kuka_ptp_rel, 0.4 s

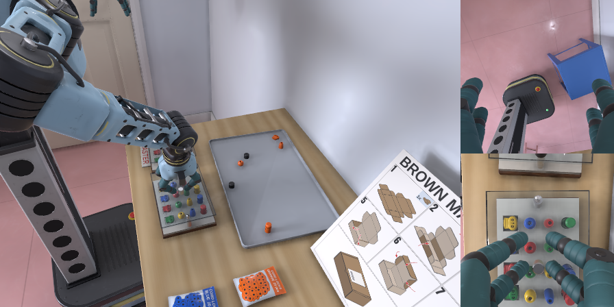R joints 49 109 -93 131 94 -40 20, 246 -346 67, 6 33 -94, 99 -15 0, 18, tips 19 -17 131, 19 17 131, -19 17 131, -19 -17 131. L joints 109 117 -98 125 -92 103 -14, 276 478 247, 0 0 -100, 92 -38 0, 112, tips 19 66 131, 19 -66 131, -19 -66 131, -19 66 131. Torso joints 729. Base. Camera 99 -921 660, 34 68 -65, 90 -44 1

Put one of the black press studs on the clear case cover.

R: PTP_REL {A1 1.95, A2 -0.32, A3 3.69, A4 -1.03, A5 5.03, A6 -6.43, A7 -6.06}
L: PTP_REL {A1 0.00, A2 -0.07, A3 -0.01, A4 -0.02, A5 0.01, A6 0.00, A7 0.05}
